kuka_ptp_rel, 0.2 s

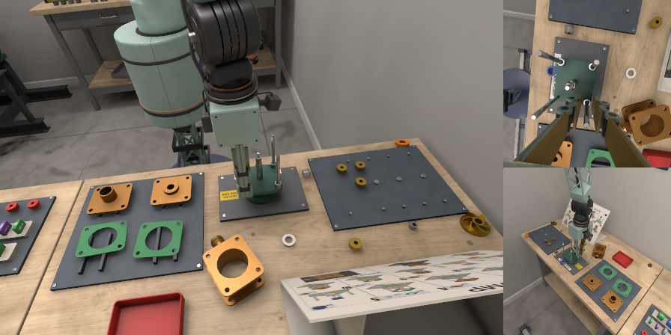R joints 72 44 116 0 19 -73, 236 -654 79, 0 0 -100, 0 -100 0, 25. Torso joints 243. Camera 234 -1087 563, 4 70 -71, 99 -12 -7

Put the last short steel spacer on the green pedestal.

PTP_REL {A1 0.00, A2 -2.38, A3 -0.17, A4 0.03, A5 2.56, A6 -0.03}
